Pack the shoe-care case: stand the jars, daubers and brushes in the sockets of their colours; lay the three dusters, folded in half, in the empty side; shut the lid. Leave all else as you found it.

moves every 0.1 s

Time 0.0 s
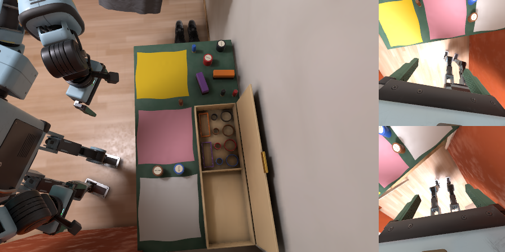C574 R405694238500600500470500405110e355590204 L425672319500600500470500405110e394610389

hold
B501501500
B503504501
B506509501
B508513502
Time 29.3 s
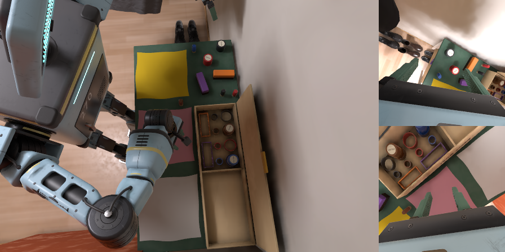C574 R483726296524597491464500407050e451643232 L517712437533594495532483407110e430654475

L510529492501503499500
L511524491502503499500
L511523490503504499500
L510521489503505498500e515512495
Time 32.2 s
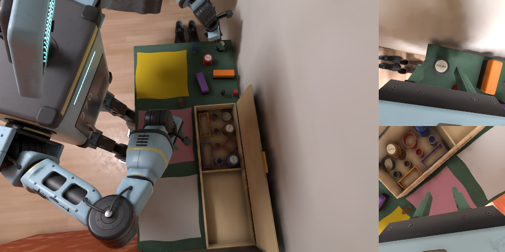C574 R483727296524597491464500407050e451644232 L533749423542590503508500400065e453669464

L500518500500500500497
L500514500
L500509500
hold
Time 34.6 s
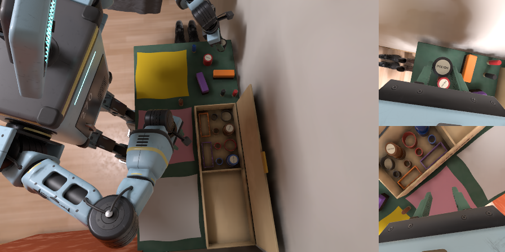C574 R483727296524597491464500407050e451644232 L531735408542591503508500400043e456667463

L500493450
L499495449
L498496449
L499495448500501500500e530503467
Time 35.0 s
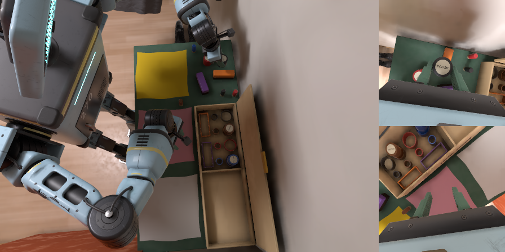C574 R483727296524597491464500407050e451644232 L530733386542591503507500400043e469670452

L500496449e529502464
L501496450e527503462
L502499451e525505461
L504499451e523505459
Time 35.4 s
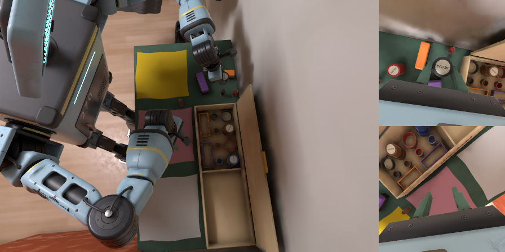C574 R483727296524597491464500407050e451644232 L531732364542591503507500400043e480671436

L504500452e520505458
L505501453e517504457
L505503454e515504457
L505504456
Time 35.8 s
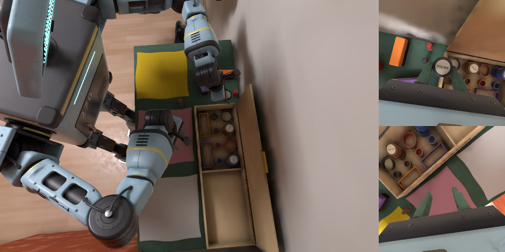C574 R483727296524597491464500407050e451644232 L533733343542591503507500400043e488673417

L504507463
L504510471
L504517482
L504522491
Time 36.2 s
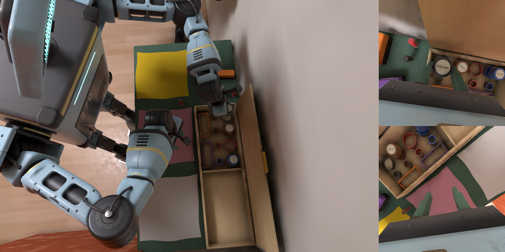C574 R483727296524597491464500407050e451644232 L535739332542591503507500400043e490676404

L503522497
L502519499
L501514500
L501508500
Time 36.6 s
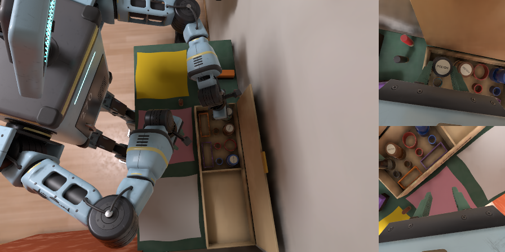C574 R483727296524597491464500407050e451644232 L536746332542591503507500400043e489681402

L500503499e500498498
L500501500
hold
hold
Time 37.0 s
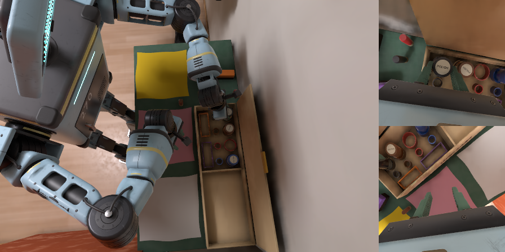C574 R483727296524597491464500407050e451644232 L536747332542591503507500400043e489681402

L500502500
L500503500
L500506500
L501507500
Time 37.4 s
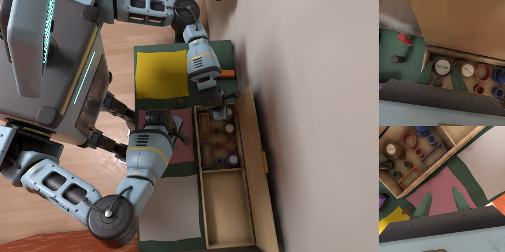C574 R483727296524597491464500407050e451644232 L536749332542591503507500400043e489681401

L500508500500499500500
L500508500
L500508500
L500508500
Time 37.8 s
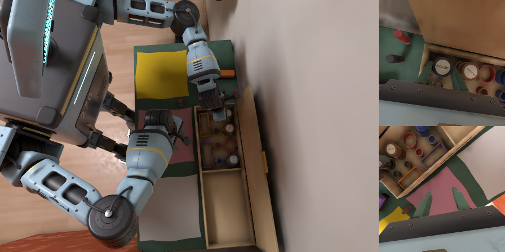C574 R483727296524597491464500407050e451644232 L536752332542591503508500400043e489683401

L500506500
L500504500
L500502500
hold
hold
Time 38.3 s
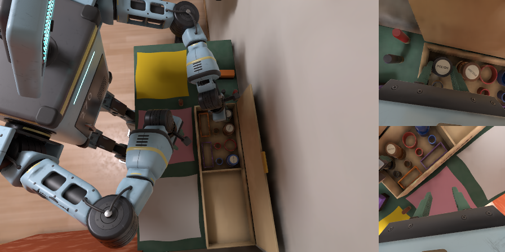C574 R483727296524597491464500407050e451644232 L536753332542591503508500400043e488684400

L500502500500500500510
L500502500500500500505
hold
hold
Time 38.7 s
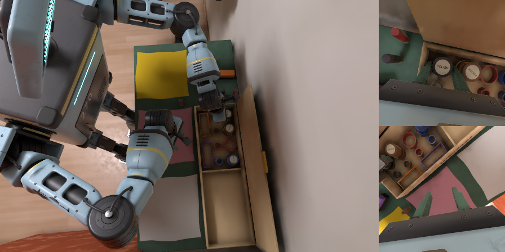C574 R483727296524597491464500407050e451644232 L536754332542591503508500400047e488685400

hold
hold
L500496501
L500492501
L500485501
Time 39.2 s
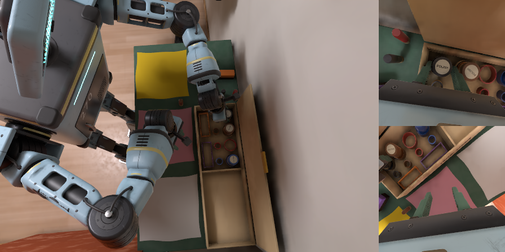C574 R483727296524597491464500407050e451644232 L536752332542591503508500400048e489684400

L500480502501501500500
L498476504e504485507
L496474506e503484510
L493473511e501485516
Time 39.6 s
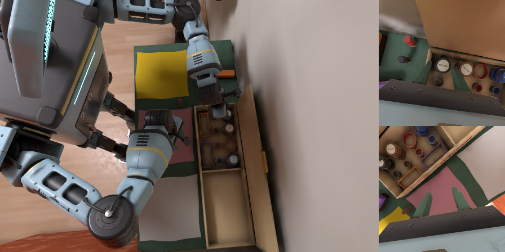C574 R483727296524597491464500407050e451644232 L535743334542591503507501400048e490679404

L492472517500500500503e500485522
L489479526e497488530
L489486534500500500504
L489493542
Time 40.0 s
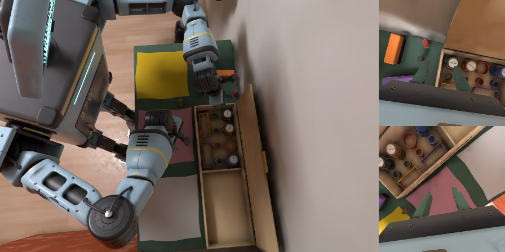C574 R483727296524597491464500407050e451644232 L531733344543590503507500400055e488673416

L488500547500500501503
L488502549
L488502548500500500504e478494544
L488502549e475492543
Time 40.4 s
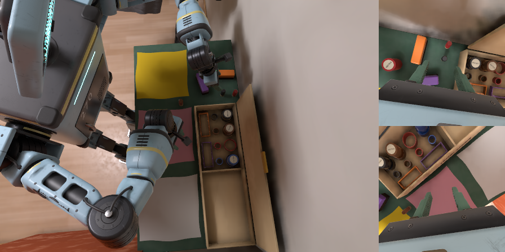C574 R483727296524597491464500407050e451644232 L526733365543590503506500400062e480672436

L488502549500500501504
L488503549
L488503548500499500503
L489504546
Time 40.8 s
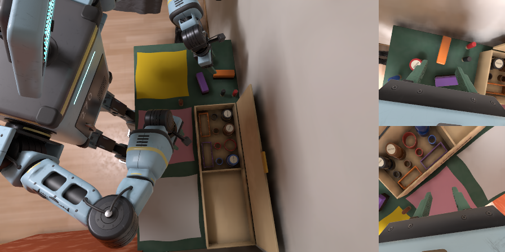C574 R483727296524597491464500407050e451644232 L521734386542591503507500400069e467670454

L490507542
L492513534
L494517525
L497515515
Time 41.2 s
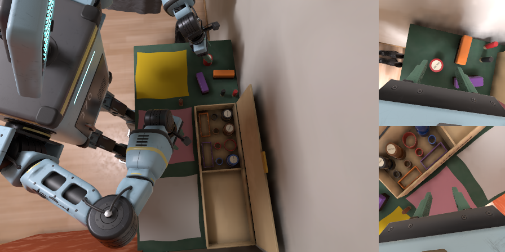C574 R483727296524597491464500407050e451644232 L517739402543590503507500400069e455669463

L498510508
L499505503
hold
hold
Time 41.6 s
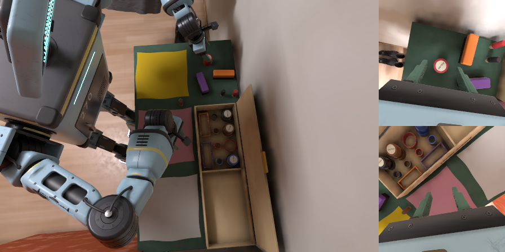C574 R483727296524597491464500407050e451644232 L517742404543590503507500400069e454669464

hold
L500503500
L500506500500501501496
L501511500
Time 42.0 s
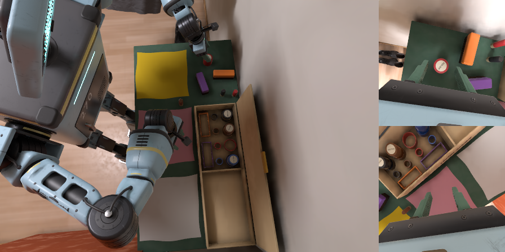C574 R483727296524597491464500407050e451644232 L517744404542591503506500400065e454669464

L501514500
L500517500e505503496
L500518500500500500497
L500516499
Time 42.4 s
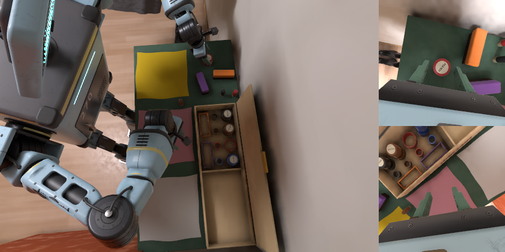C574 R483727296524597491464500407050e451644232 L517751404542591503506500400062e456671462

L499515499
L500510500
L500507501
L500503500
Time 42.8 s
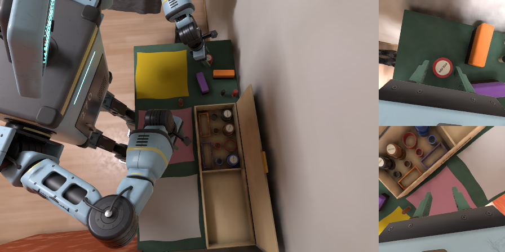C574 R483727296524597491464500407050e451644232 L517755404542591503506500400062e457673461

hold
hold
hold
L500500500500500500468
hold
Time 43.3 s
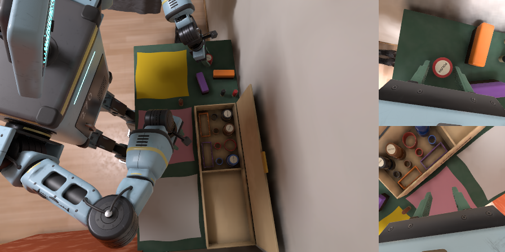C574 R483727296524597491464500407050e451644232 L517755404542591503506500400051e457673461

hold
hold
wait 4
L500496500
L500491499
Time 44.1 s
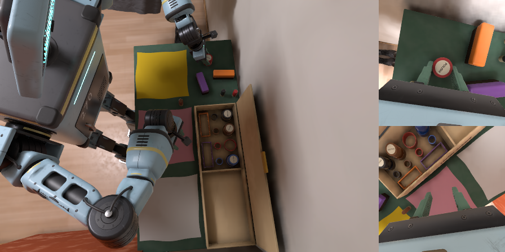C574 R483727296524597491464500407050e451644232 L517755404542591503506500400043e457673461

L501482498
L501475497500499500500
L501471494
L502469490
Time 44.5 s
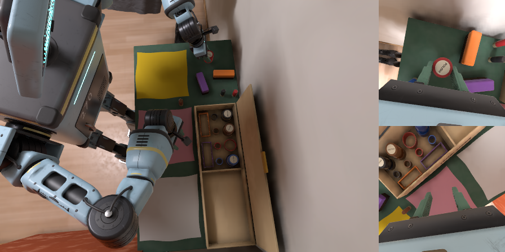C574 R483727296524597491464500407050e451644232 L517745402542591503507500400043e456670462

L504472482
L506479473e519496487
L508486462500500499500e528500477
L509491454e533504470
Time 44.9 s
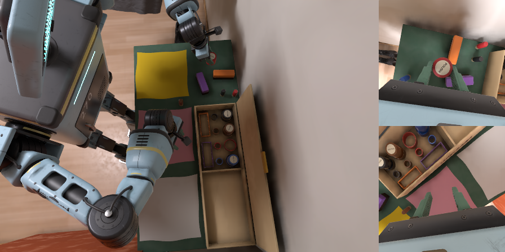C574 R483727296524597491464500407050e451644232 L519735391542591503507500400043e464669457

L509493450e535506464
L509494449e534505461
L510494449e531504458
L510495449e527504456
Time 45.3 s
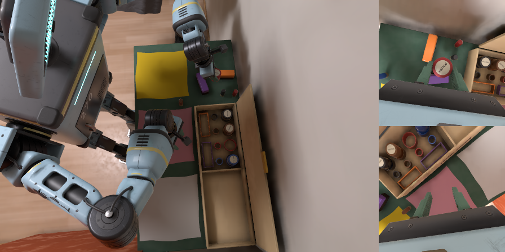C574 R483727296524597491464500407050e451644232 L524733369542591503507500400043e478671439

L510495449e524503455
L510497449e521503454
L510499449e518503453
L510499450e514503452
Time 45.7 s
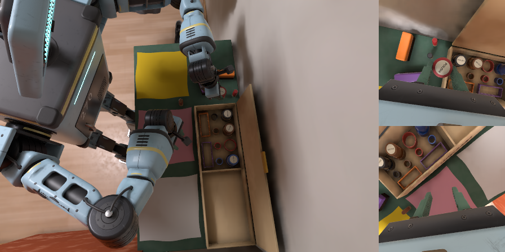C574 R483727296524597491464500407050e451644232 L528731346542591503507500400043e488672419

L510500451e511503452
L510501451e508503451
L511501451e504503451
L511501451e501502450
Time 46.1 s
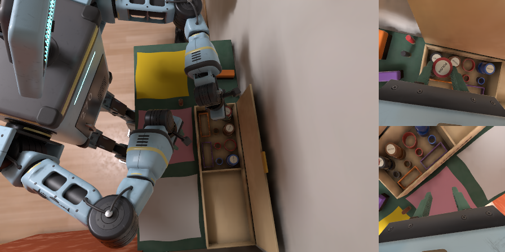C574 R483727296524597491464500407050e451644232 L533732325542591503507500400043e491674397

L511502451e498501449
L510503453e494502450
L509505460e492503455
L508510468e490505462
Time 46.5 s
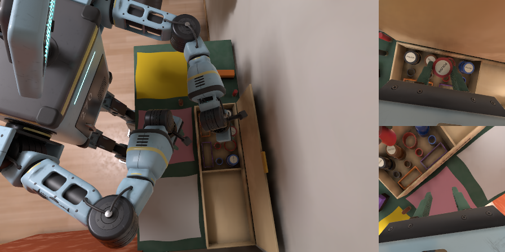C574 R483727296524597491464500407050e451644232 L537733305541591503507500400043e489674375

L507517480
L506520489
L505522496
L503520499
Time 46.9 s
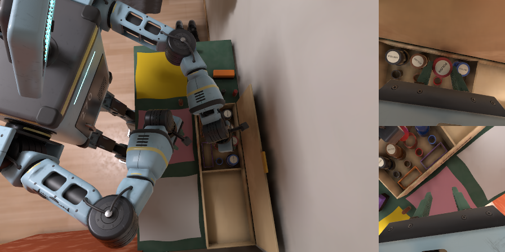C574 R483727296524597491464500407050e451644232 L539741298541591503507500400043e485679366

L502514500500500499500
L501509500
L501504500
hold
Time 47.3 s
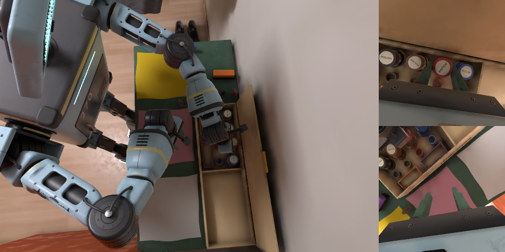C574 R483727296524597491464500407050e451644232 L540746298542591503507500400043e484681365

hold
hold
L500501500
L499503500
L498506499
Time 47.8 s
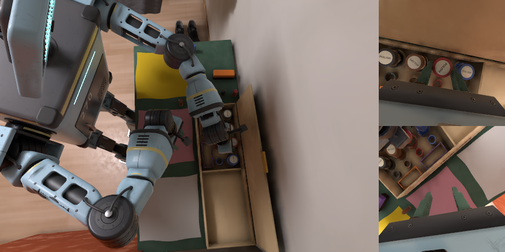C574 R483727296524597491464500407050e451644232 L540747298542591503507500400043e484682365

L498508499
L499508499
L499508499
L499508500
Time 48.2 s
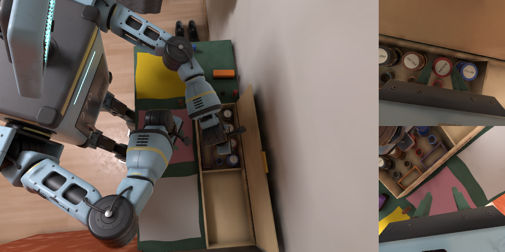C574 R483727296524597491464500407050e451644232 L539751298542591503507500400043e483684364

L500508500
L500507500
L500505499
L500502500
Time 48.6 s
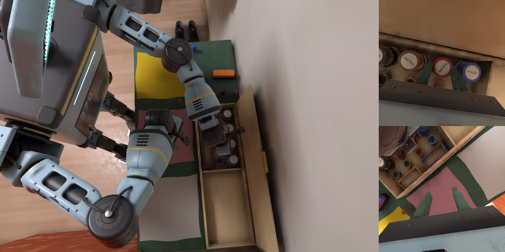C574 R483727296524597491464500407050e451644232 L539753298542591503507500400043e482685363

hold
hold
L500500500500500500510
L500500500500500500507
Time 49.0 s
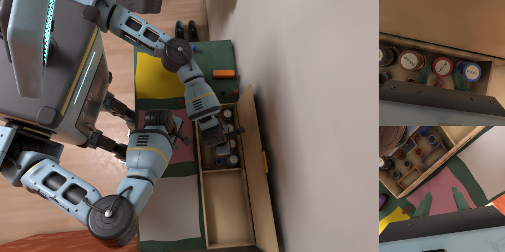C574 R483727296524597491464500407050e451644232 L539753298542591503507500400053e482685363

hold
hold
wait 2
L500497500
L501493500
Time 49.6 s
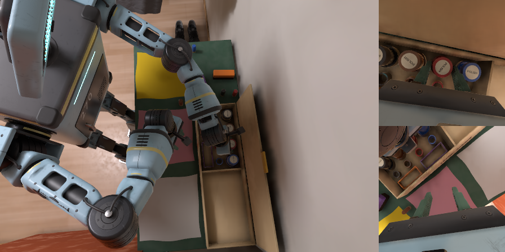C574 R483727296524597491464500407050e451644232 L539753298542591503507500400050e482685363

L501487500
L499482501e506488506
L497478504e509485511
L494476507
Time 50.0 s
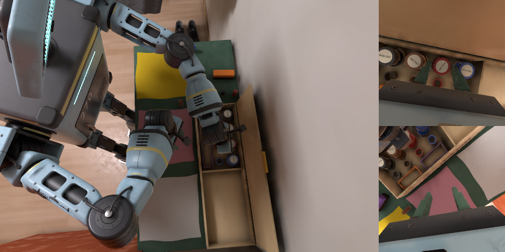C574 R483727296524597491464500407050e451644232 L539745299543590503507500400050e485681366

L489476512
L484475517500501501500
L479479521500502501500
L476485524500504500500
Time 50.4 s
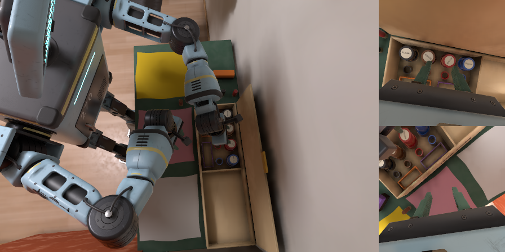C574 R483727296524597491464500407050e451644232 L532735305542591502506500400050e489676378

L471493528500508500500
L467498531500511501497e504497544
L464503533500512501500e501497544
L463503532500513501500
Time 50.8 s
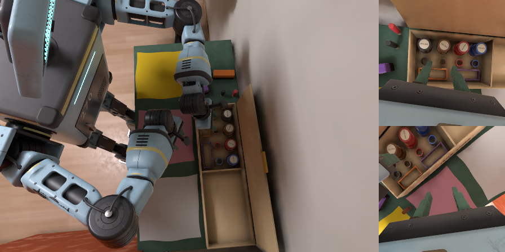C574 R483727296524597491464500407050e451644232 L519733318543590496491500400047e491675397

L463504533500514501500
L463504532500514501500
L463504532500513501500
L463505532500513501500e490498538
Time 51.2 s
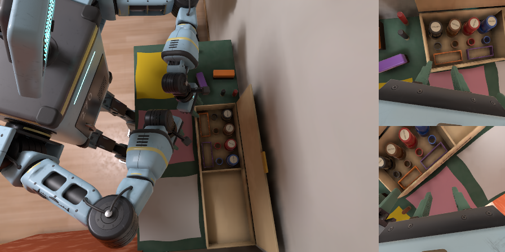C574 R483727296524597491464500407050e451644232 L503735332541590487471500404047e488676415

L465506531500512501500
L467507528500510500500
L472511523501507500500
L479513517501504501500
